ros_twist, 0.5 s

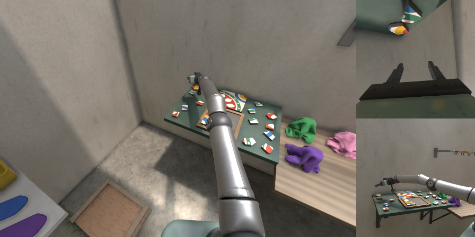R 980 92 144, 90 23 -38, -25 97 0, 66. Camera 14 154 665, 72 4 -70, 5 -100 0

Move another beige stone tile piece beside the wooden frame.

twist: {linear: {x: 0.000, y: 0.000, z: -0.022}, angular: {x: 0.00, y: 0.00, z: 0.00}}
gripper: {position: 0.066}
